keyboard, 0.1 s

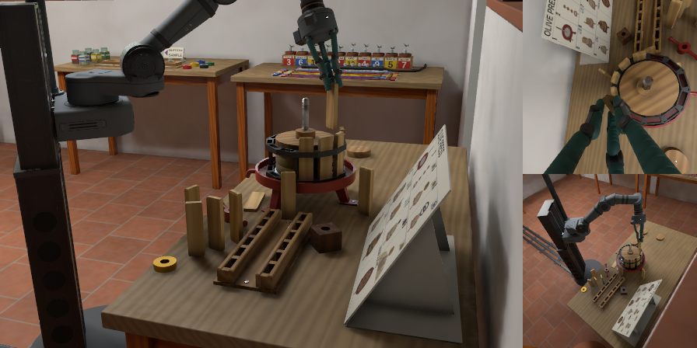R 185 249 1450, 21 87 -45, -90 0 -44, 19. Base. Camera 556, -1 32 95, 100 2 0

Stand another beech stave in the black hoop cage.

> d4 f4 w4 x11
